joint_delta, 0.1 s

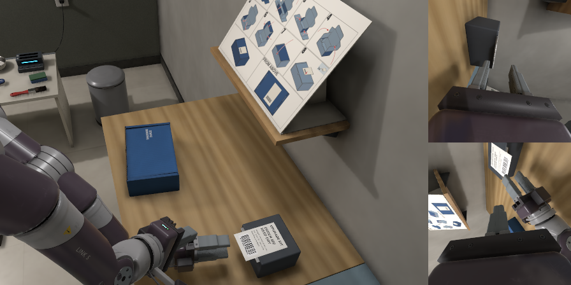R joints 12 17 42 103 -54 -43 -73, 533 -162 206, 71 42 -56, -48 -29 -83, 0. L joints -41 81 30 40 33 -65 -105, 623 -156 90, 98 -20 -1, 1 0 100, 44. Torso joints 752. Base. Camera 421 -531 846, 28 66 -69, 94 -34 5

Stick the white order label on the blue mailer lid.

R500500500500499500501500 L504519485485499512495500 B500500500
